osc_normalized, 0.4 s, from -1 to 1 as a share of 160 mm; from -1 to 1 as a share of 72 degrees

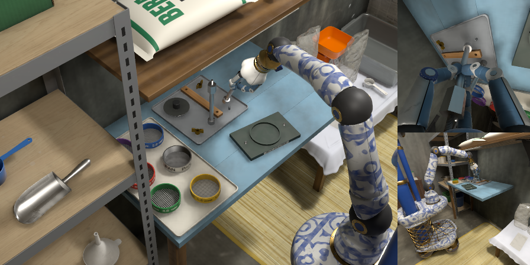R 627 -115 899, 53 5 -85, -51 82 -28, 4, tips 0 -11 145, 5 1 142, -8 10 145. Base. Camera -152 924 2091, 45 -50 -74, -74 -67 0

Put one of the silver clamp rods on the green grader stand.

[-0.227, -0.091, 0.024, 0.003, 0.064, 0.000, 0.57, 0.000, 0.007, -0.007, 0.005, 0.012, 0.012, -0.001, -0.008, -0.013, 0.000, 0.000, 0.000]
